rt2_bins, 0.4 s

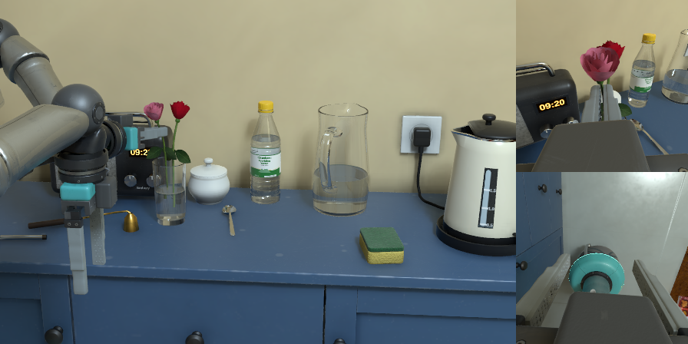R 401 3 127, 0 0 -100, 0 -100 0, 80. L 405 475 190, 41 90 -16, 91 -40 9, 3. Camera 716 -982 620, -8 94 -33, 100 8 0

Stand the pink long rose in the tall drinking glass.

0 128 128 128 128 128 128 0 128 128 128 128 128 128 105
